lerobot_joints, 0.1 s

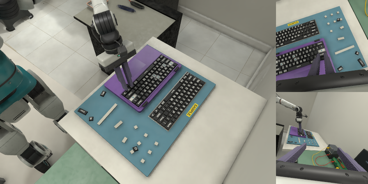R joints 6 29 28 129 -85 80 -49, 432 -205 1117, 54 82 -19, 83 -48 29, 128. L joints 61 79 -61 117 -103 75 25, 458 360 941, 32 -7 -94, -21 -98 0, 16. Torso joints 380. Base. Camera 747 79 1559, -33 39 -86, 79 62 -2
{"right_j1.pos": 5.8, "right_j2.pos": 28.6, "right_j3.pos": 27.7, "right_j4.pos": 128.6, "right_j5.pos": -84.6, "right_j6.pos": 80.3, "right_j7.pos": -49.4, "right_grip.pos": 100, "left_j1.pos": 60.7, "left_j2.pos": 78.6, "left_j3.pos": -61.2, "left_j4.pos": 116.8, "left_j5.pos": -102.7, "left_j6.pos": 75.0, "left_j7.pos": 25.2, "left_grip.pos": 12, "t1.pos": 379.9, "forward.pos": 0.0, "left.pos": 0.0, "turn_left.pos": 0.0}

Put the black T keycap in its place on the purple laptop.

{"right_j1.pos": 5.8, "right_j2.pos": 28.6, "right_j3.pos": 27.7, "right_j4.pos": 128.6, "right_j5.pos": -84.6, "right_j6.pos": 80.3, "right_j7.pos": -49.4, "right_grip.pos": 100, "left_j1.pos": 60.8, "left_j2.pos": 77.9, "left_j3.pos": -61.0, "left_j4.pos": 116.1, "left_j5.pos": -106.1, "left_j6.pos": 77.2, "left_j7.pos": 34.6, "left_grip.pos": 11, "t1.pos": 379.9, "forward.pos": 0.1, "left.pos": 0.0, "turn_left.pos": 0.0}
